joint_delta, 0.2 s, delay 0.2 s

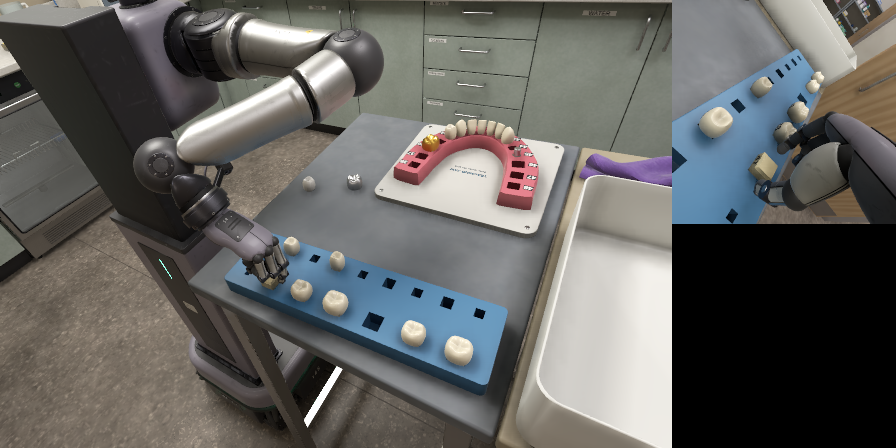R joints 99 87 -91 123 125 -104 -121, -192 -415 55, 1 0 -100, 5 -100 0, 22, tips 12 15 104, 12 63 106, 6 37 62, -8 34 55. Torso joints 776. Base. Camera -428 -746 477, 58 46 -67, 52 -84 -13

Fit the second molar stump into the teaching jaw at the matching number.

R509503513497509516488500t500501500i500500500m500500500r500500500 B500500500
